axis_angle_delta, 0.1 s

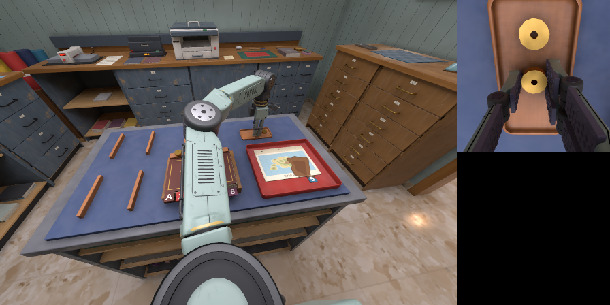R 835 -250 879, 0 0 -100, -100 1 0, 24. Base. Camera 236 -13 1351, 70 -11 -71, -16 -99 0

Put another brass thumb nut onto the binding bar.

position: 0.0 0.0 0.5; gripper: 1.5
